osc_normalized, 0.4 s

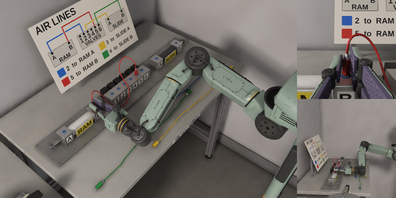R 815 361 906, 100 6 2, 6 -100 0, 13. Base. Camera 44 873 1879, 47 -51 -72, -73 -68 0

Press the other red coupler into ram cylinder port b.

[0.006, -0.005, 0.036, 0.000, 0.000, 0.000, 0.99, 0.000, 0.000, 0.000]
